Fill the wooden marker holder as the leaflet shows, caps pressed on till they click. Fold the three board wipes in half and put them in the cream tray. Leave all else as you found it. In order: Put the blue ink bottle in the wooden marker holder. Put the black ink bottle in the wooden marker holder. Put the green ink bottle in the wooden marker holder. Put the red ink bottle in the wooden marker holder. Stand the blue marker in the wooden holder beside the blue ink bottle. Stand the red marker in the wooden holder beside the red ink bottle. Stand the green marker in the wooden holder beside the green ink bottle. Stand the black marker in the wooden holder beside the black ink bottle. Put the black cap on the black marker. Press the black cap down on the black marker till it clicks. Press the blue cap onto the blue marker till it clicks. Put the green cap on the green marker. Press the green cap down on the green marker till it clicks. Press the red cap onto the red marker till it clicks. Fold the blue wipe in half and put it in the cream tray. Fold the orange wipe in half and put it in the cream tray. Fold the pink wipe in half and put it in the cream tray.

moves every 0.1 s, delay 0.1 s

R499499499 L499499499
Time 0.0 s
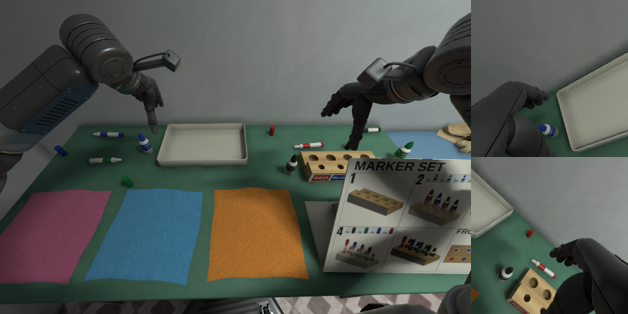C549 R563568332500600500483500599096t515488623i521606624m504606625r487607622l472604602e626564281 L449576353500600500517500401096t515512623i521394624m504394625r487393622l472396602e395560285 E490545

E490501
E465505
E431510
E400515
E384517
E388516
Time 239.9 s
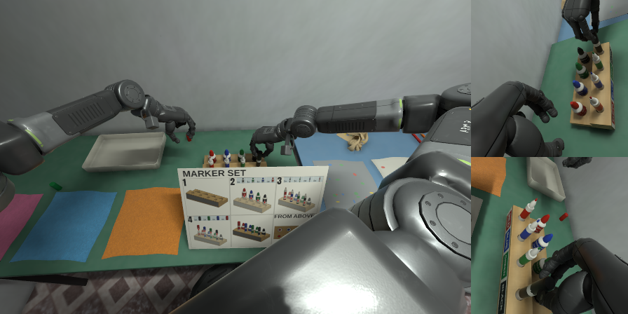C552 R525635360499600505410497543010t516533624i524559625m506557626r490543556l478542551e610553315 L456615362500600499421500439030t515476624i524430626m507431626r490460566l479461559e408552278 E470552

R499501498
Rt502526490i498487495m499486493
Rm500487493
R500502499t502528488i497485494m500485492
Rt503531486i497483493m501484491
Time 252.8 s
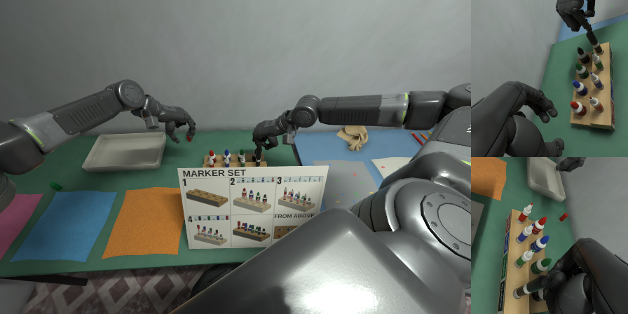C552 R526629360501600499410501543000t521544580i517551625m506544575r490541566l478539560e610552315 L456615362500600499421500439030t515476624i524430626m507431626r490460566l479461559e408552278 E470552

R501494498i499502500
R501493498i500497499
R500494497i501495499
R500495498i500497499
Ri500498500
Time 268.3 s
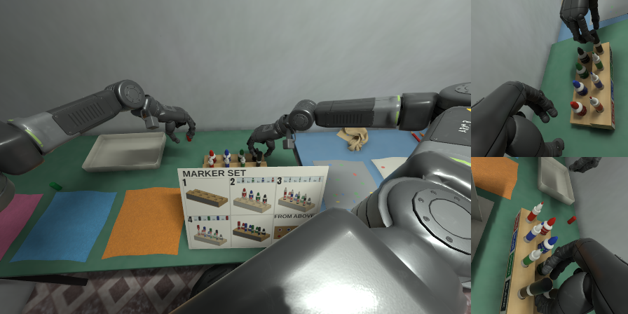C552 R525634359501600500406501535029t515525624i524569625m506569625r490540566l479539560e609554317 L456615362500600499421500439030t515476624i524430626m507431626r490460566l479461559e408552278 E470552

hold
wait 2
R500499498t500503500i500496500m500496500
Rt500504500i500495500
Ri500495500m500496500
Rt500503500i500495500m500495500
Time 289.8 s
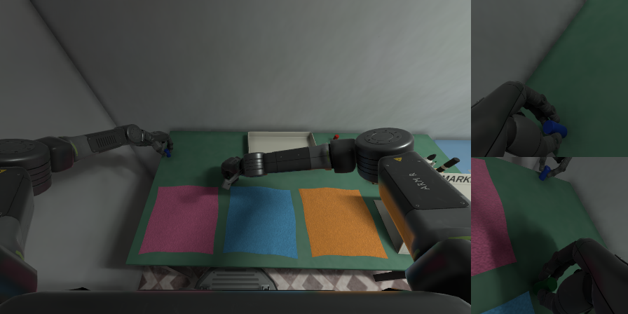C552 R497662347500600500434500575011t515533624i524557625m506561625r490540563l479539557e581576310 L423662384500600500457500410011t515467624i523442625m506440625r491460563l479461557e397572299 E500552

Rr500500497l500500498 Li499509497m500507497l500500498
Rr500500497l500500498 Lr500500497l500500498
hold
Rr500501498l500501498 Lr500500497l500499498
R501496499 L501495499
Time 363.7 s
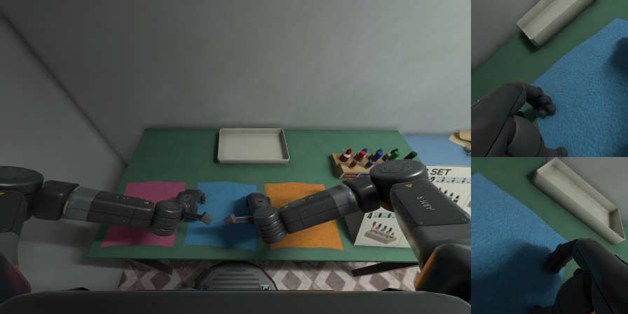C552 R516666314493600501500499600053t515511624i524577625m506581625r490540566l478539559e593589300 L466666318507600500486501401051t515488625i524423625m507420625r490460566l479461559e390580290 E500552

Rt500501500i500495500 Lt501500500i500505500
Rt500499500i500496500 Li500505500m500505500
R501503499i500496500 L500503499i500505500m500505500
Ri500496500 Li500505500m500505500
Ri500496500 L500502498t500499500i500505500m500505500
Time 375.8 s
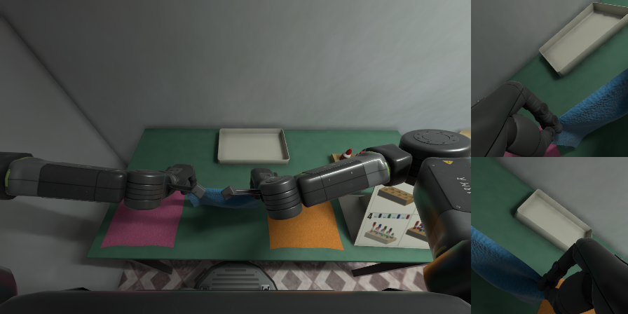C552 R516629316493600501500499600000t511544619i521542623m505556621r490543556l478542551e597571305 L467629320507600500486501401000t513455619i523457623m505444622r490457556l478458551e383561289 E500552

L500496500
hold
hold
hold
hold
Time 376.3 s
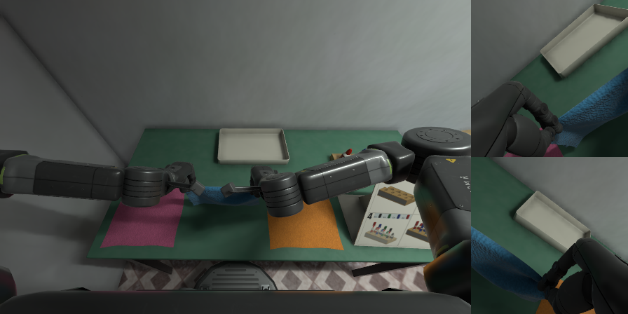C552 R516628317493600501500499600000t511544619i521542623m505556621r490543556l478542551e597570305 L466628320507600500486501401000t513455619i523457623m505444622r490457556l478458551e383560289 E500552

hold
hold
hold
hold
hold
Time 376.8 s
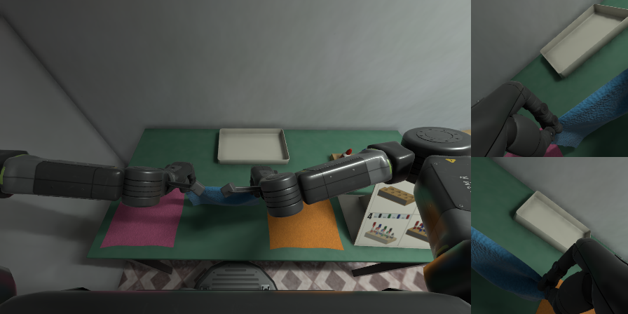C552 R516628317493600501500499600000t511544619i521542623m505556621r490543556l478542551e597570305 L466628320507600500486501401000t513455619i523457623m505444622r490457556l478458551e383560289 E500552

hold
hold
hold
hold
hold
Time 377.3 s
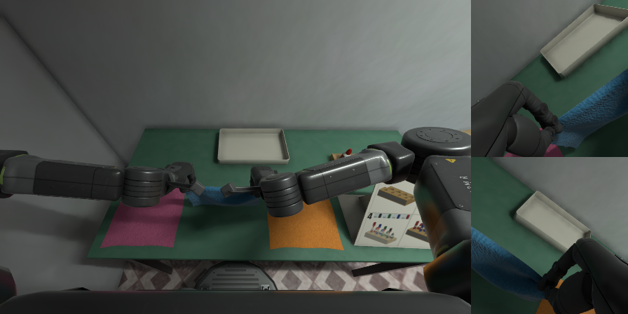C552 R516628317493600501500499600000t511544619i521542623m505556621r490543556l478542551e597570305 L466628320507600500486501401000t513455619i523457623m505444622r490457556l478458551e383560289 E500552

hold
hold
hold
hold
hold
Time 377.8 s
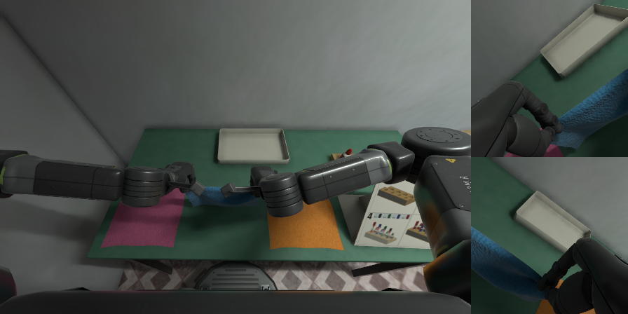C552 R516628317493600501500499600000t511544619i521542623m505556621r490543556l478542551e597570305 L466628320507600500486501401000t513455619i523457623m505444622r490457556l478458551e383560289 E500552

hold
hold
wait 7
R502499502e501495501 L502498502e502496503
R504498506501500500500 L504498505501500500500
R507497513502500500500 L507497512502500500500
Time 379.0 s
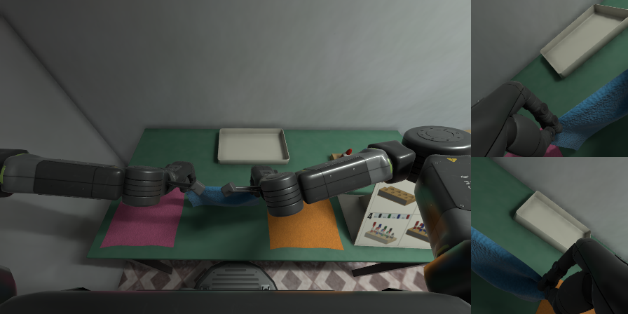C552 R517628318493600501500499600000t511544619i521542623m505556621r490543556l478542551e598569305 L467628321507600500486501401000t513455619i523457623m505444622r490457556l478458551e384559290 E500552

R509495520503499500500 L509496519503499500500
R512495527504499500500 L511495525504499500500
R513495530504499500500 L513494528504499500500
R514495531504500500500e513490493 L514494529504499499500e514497515
R514494531505499500500e512489494 L514494530505499499500e515495514
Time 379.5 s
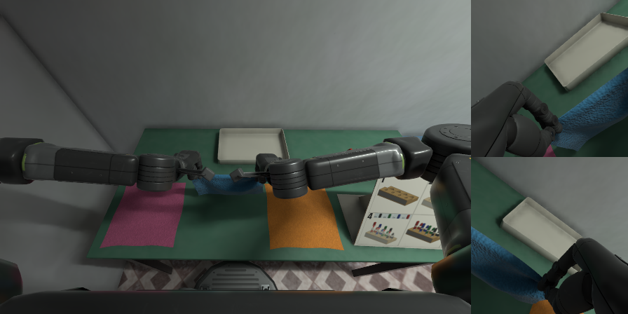C552 R522626330493600506499494600000t511544619i521542623m505556621r490543556l478542551e604565302 L472626333507600506488506401000t513455619i523457623m505444622r490457556l478458551e389559296 E500552

R514494531505499500500 L513494530505499500500e515498514
R514494531505499500500 L513494530505499500500e515500513
R513494531505500500500 L513494529505499500500e514500512
R513494531505499500500 L513494529505500500500e516500512
R513494531505499500500 L513495529505499500500e516500512
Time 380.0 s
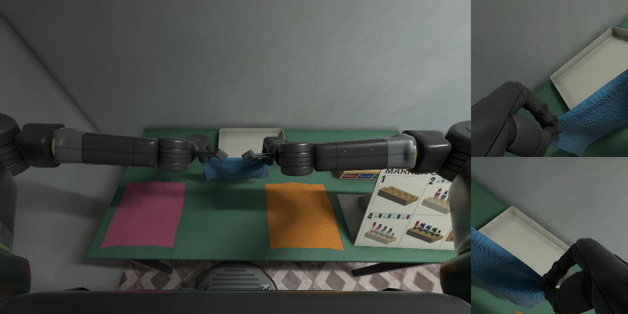C552 R528624346494599514497486599000t511544619i521542623m505556621r490543556l478542551e608562299 L479624348507599513489514402000t513455619i523457623m505444622r490457556l478458551e397558302 E500552

R513495531505499500500 L513495530505499499500
R513496531505500500500 L512496530505499499500
R512498531506500500500 L512497530506499500500
R512498531506499500500 L512498530506499500500
R512499531506499500500e500500500 L512499530506500500500e519503510
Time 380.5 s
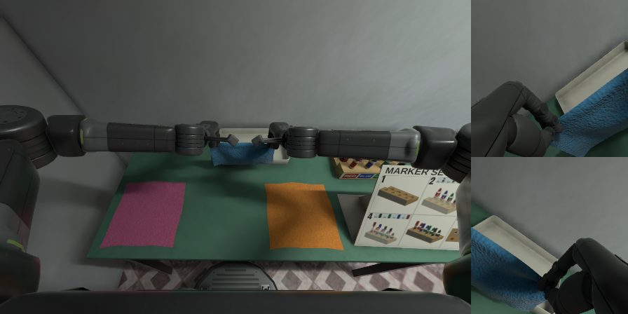C552 R534622362494597522496477597000t511544619i521542623m505556621r490543556l478542551e610561298 L485622364507597522490522403000t513455619i523457623m505444622r490457556l478458551e405560307 E500552

R512499531506499500500e499499501 L511499530506500500500e518503509
R511499531506499500500e497501502 L511499530507499500500e519504509
R511499531506499500500e497503502 L511499530507499499500e519506508
R511499532506500500500e496503503 L512499530506499499500
R512499532506500500500 L511499530506499500500
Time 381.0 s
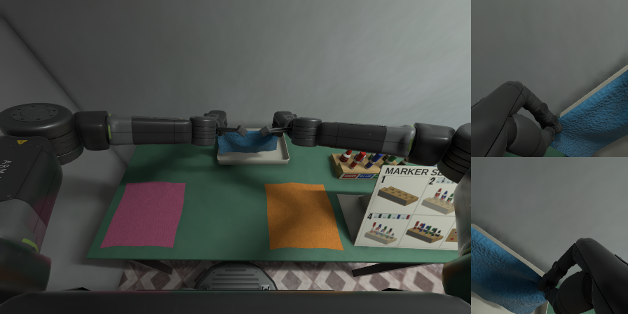C552 R540623379493595531494469595000t511544619i521542623m505556621r490543556l478542551e609562298 L491623379507595531491532406000t513455619i523457623m505444622r490457556l478458551e414562312 E500552

R511499531506500500500 L510499530506499500500
R509500531507500500500 L508500531506500500500
R507501531507500500500 L507501531506500499500
R505502532506500500500e486507509 L505502532506500499500e521507505
R504502533506500500500e484506510 L504503532507500500500e522507504
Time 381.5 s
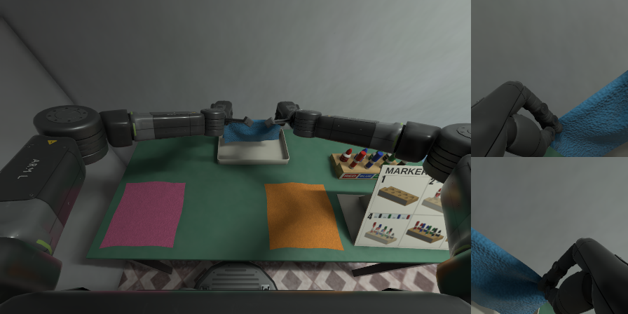C552 R545623395493591540494459591000t511544619i521542623m505556621r490543556l478542551e604565301 L495623395508592540492540409000t513455619i523457623m505444622r490457556l478458551e424565314 E500552

R503502533506500500500 L503502533507500500500e524508504
R503503532506500500500 L503503532506500500500e525510503
R503502528506500500500 L502502529505500500500e524510502
R502502524505500500500i497490495 L502502524505500500500e522510501
R501501517504500500500 L501500517e518507501
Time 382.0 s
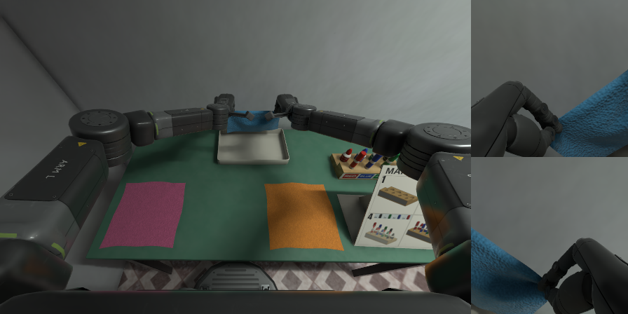C552 R547625410493587548494452587000t511544619i521542623m505556621r490543556l478542551e596569305 L497625411507588548492548413000t513455619i523457623m505444622r490457556l478458551e435569315 E500552

R500500511 L500500510503500499500e513505501
R500499504t506516493 L499500504
hold
Rm500495498 L499499499
hold
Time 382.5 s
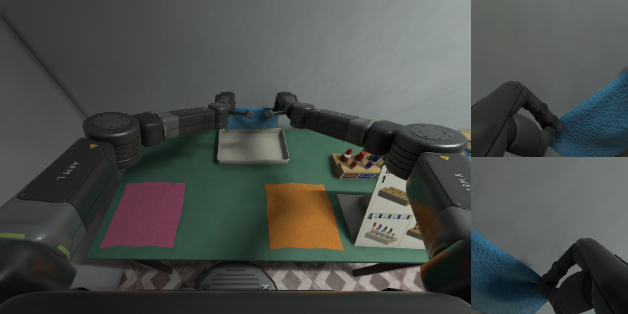C552 R547625414493587550494450586000t512544620i522542622m506557621r490543556l478542551e593570306 L497625414508586550492550414000t513455619i523457623m505444622r490457556l478458551e438570315 E500552

hold
hold
hold
R499498499 L498498499
hold
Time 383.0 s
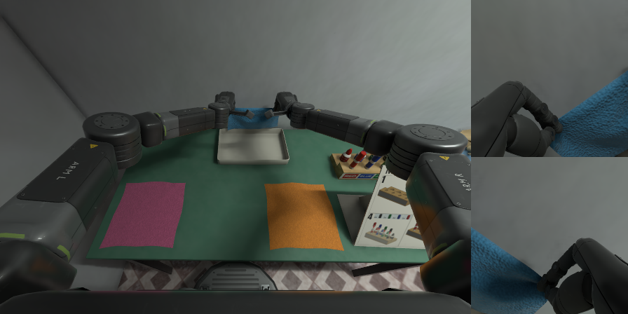C552 R547626414493587550494450586000t512544620i522542622m506556621r490543556l478542551e593570306 L497625414508586550492550414000t513455619i523457623m505444622r490457556l478458551e438570315 E500552

R498498499
hold
hold
hold
hold
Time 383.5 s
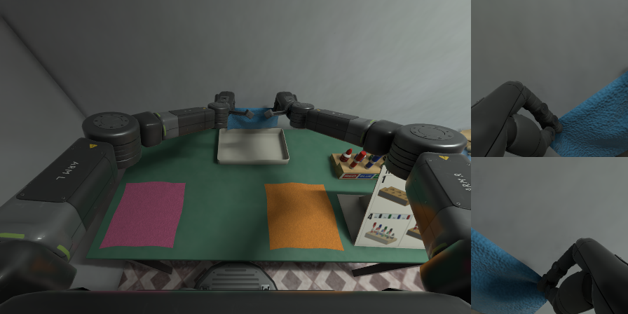C552 R547625414493587550494450586000t512544620i522542622m506556621r490543556l478542551e593570306 L497625414508586550492550414000t513455619i523457623m505444622r490457556l478458551e438570315 E500552

hold
hold
hold
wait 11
R500500498 L499500498
R500502497 L499502497
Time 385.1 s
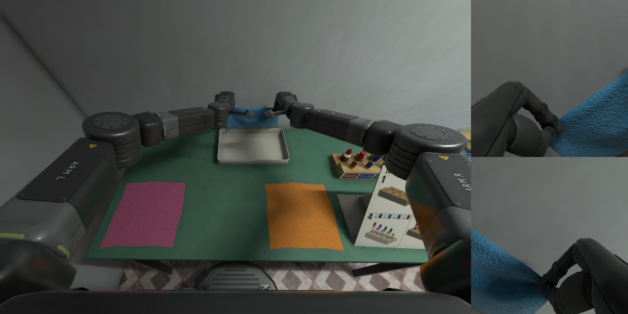C552 R547625414493587550494450586000t512544620i522542622m506556621r490543556l478542551e593570306 L497625414508586550492550414000t513455619i523457623m505444622r490457556l478458551e438570315 E500552

R499505496499500500500 L499506496499500500500
R499508494 L499509494498500500500
R499511493498500500500 L499511493497500500500
R499513492497500500500 L499513492497499500500
R499513491496500500500 L499513491497499500500
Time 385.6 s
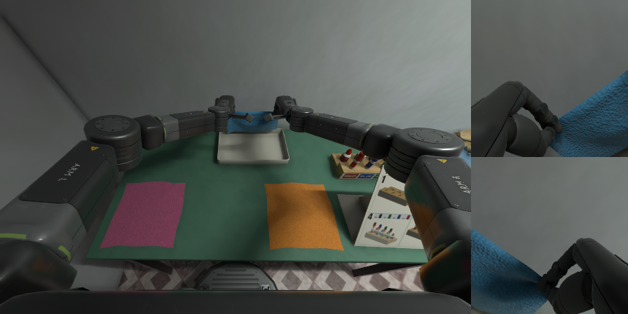C552 R547630411493588547494452588000t512544620i522542622m506556621r490543556l478542551e593572306 L497630412507588547492547412000t513455619i523457623m505444622r490457556l478458551e438572315 E500552

R499514490496500500500 L499514489496500500500
R500513489496500499500 L499513489496500500500
R499513489496500499500 L499513489496500500500
R499512489496500500500 L499512489496500500500
R499512488495500500500 L499512489495500500500
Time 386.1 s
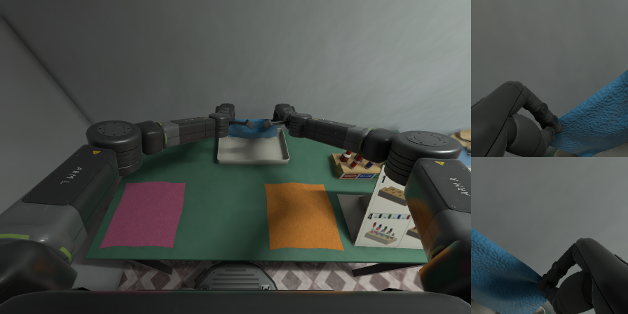C552 R546638407493591541494459591000t512544620i522542622m506556621r490543556l478542551e594574305 L497638407507591541492541409000t513455619i523457623m505444622r490457556l478458551e437575314 E500552

R500512488495500500500 L499512488495500500500
R499511488495500500500 L499512488495500500500e500500500
R499512488495500500500 L499511488495500500500
R499511488495500500500e499497501 L499511488495500500500
R500511488495500500500e499497501 L499511488495500500500
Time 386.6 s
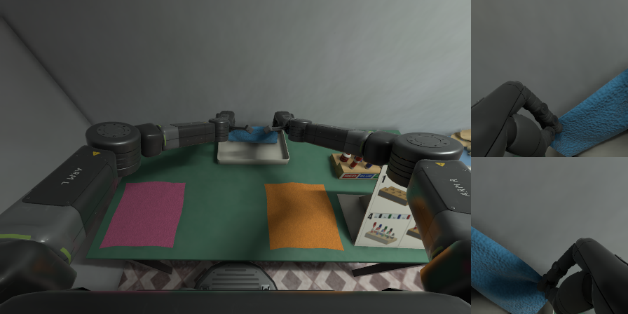C552 R546644401493594533494467594000t512544620i522542622m506556621r490543556l478542551e595574304 L497644401507594533492534406000t513455619i523457623m505444622r490457556l478458551e436576314 E500552

R499511488495500500500e499498501 L499512488495500500500
R499512488495500500500e499501501 L499512488495500500500
R499511488495500500500e499501501 L499512488495500500500
R499510488495500500500e499500500 L499511488495500500500
R499510488495500500500e499500500 L499511487495500500500
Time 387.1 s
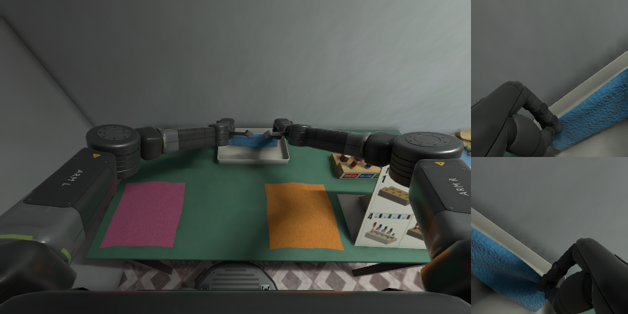C552 R546650395493597525494475597000t512544620i522542622m506556621r490543556l478542551e595574304 L497650396507597525492525404000t513455619i523457623m505444622r490457556l478458551e436577313 E500552

R500511487495500499500e499500500 L499511487495500500500
R499512487495500500500e499501500 L499511487495500500500
R499510487495500500500e499500501 L499510487495500500500
R499511487495500500500e499499501 L499511487495500500500
R500510487495500500500 L499510487495500500500
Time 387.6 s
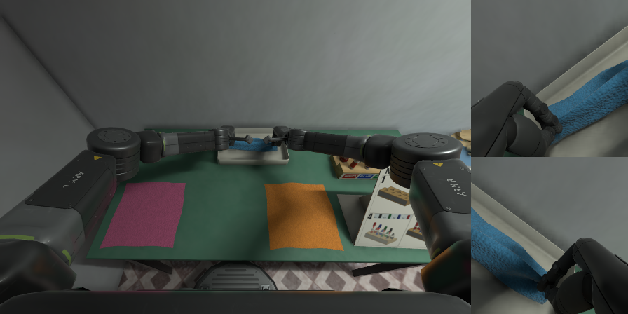C552 R546657389493598517494483598000t512544620i522542622m506557621r490543556l478542551e595574304 L496657390507598517492517402000t513455619i523457623m505444622r490457556l478458551e435578313 E500552

R499510487495500500500 L500510487495500500500
R499509488495500500500 L500509488495500500500
R499508489496500500500 L500508489496500500500
R500505492497500500500 L499505492497501500500
R500503494 L499503494
